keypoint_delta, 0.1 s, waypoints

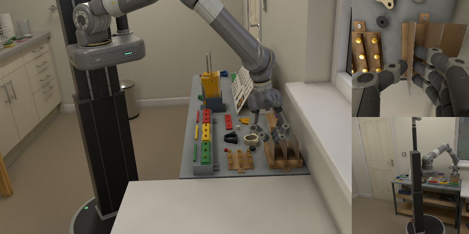R 273 588 1144, 14 99 -1, 99 -14 -8, 10, tips 0 -17 176, 30 16 178, 0 16 178, -30 16 178. Base. Camera 1457, -4 39 92, 100 10 0

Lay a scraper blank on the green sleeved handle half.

R500500500505500501496501501t500502500i500498500m500498500r500498500 B500500500
